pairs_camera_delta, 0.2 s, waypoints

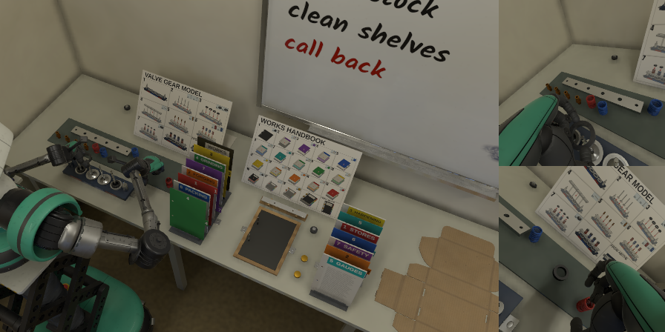R -386 38 1796, -4 59 81, 35 -75 56, 32, tips 15 14 109, 15 80 110, 7 44 74, -10 40 66, -22 39 59. L -640 -29 1805, 32 46 83, 45 70 -56, 25, tips 16 -20 107, 17 -74 107, 6 -45 63, -10 -43 56, -22 -42 51. Base. Camera 1576, 3 -60 -80

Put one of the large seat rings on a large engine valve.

R: position x=+0 y=+0 z=+0 rotation rx=+0.0 ry=-0.7 rz=+0.0 grip=-1 thumb thumb_x=+0 thumb_y=+0 thumb_z=+0 index index_x=+0 index_y=+0 index_z=+0 middle middle_x=+0 middle_y=+0 middle_z=+0 ring ring_x=+0 ring_y=+0 ring_z=+0 little little_x=+0 little_y=+0 little_z=+0 | L: position x=-5 y=+28 z=+37 rotation rx=+0.0 ry=-0.6 rz=-0.5 grip=-3 thumb thumb_x=+0 thumb_y=-1 thumb_z=+0 index index_x=+0 index_y=+3 index_z=-1 middle middle_x=+0 middle_y=+1 middle_z=+2 ring ring_x=+0 ring_y=+2 ring_z=+1 little little_x=+1 little_y=+1 little_z=+2 | base forward=+0 left=+0 turn_left=-0.1
